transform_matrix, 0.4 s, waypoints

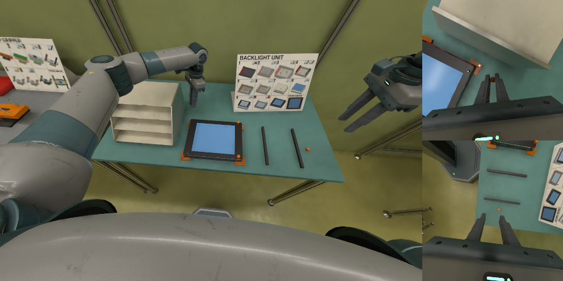R 474 -420 268, 0 0 -100, 100 0 0, 40. L 710 168 81, -11 17 -98, 82 58 1, 14. Base. Head 6 57. Camera 126 5 636, 53 5 -84, 10 -100 0
right matrix: -0.001 1.000 -0.002 0.474 1.000 0.001 0.001 -0.420 0.001 -0.002 -1.000 0.268; gripper: 0.040
left matrix: -0.567 0.817 -0.105 0.710 0.799 0.576 0.171 0.168 0.201 0.013 -0.980 0.081; gripper: 0.014
base: 0.000 0.000 0.000
head: 0.099 0.999

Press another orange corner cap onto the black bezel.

left matrix: -0.408 0.909 -0.089 0.635 0.889 0.417 0.190 0.144 0.209 -0.002 -0.978 0.083; gripper: 0.008
base: 0.001 0.000 0.000
head: 0.097 0.997
